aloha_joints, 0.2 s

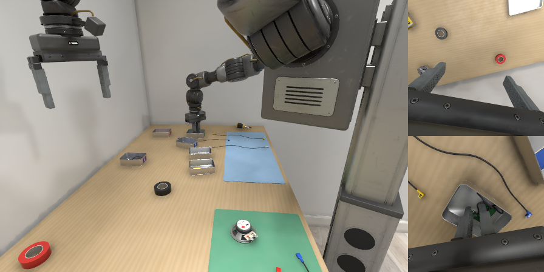R joints 73 8 -80 23 -77 -13 118, 654 -239 17, 0 0 -100, 28 96 0, 14. L joints -29 135 27 113 -64 31 142, 448 427 354, 0 0 -100, 0 100 0, 110. Torso joints 786. Base. Camera -38 641 433, 55 -75 -36, -81 -58 -3
[-0.498, 2.351, 0.474, 1.975, -1.124, 0.539, 2.479, 1.00, 1.267, 0.142, -1.403, 0.400, -1.337, -0.228, 2.062, 0.12, 0.786, 0.000, 0.000, 0.000]

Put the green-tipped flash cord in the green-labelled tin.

[-0.497, 2.351, 0.475, 1.976, -1.124, 0.539, 2.481, 1.00, 1.286, 0.175, -1.405, 0.479, -1.372, -0.222, 1.993, 0.12, 0.786, 0.000, 0.000, 0.000]
